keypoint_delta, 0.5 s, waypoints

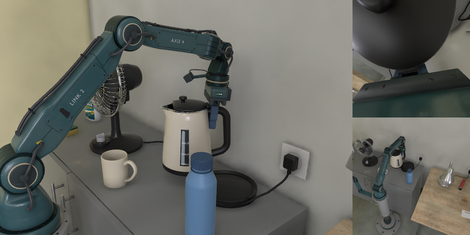R 107 351 946, -9 100 -2, -8 1 100, 24. Camera 536, 0 33 94, 100 0 0

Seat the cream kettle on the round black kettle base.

R580502400486500536508500486
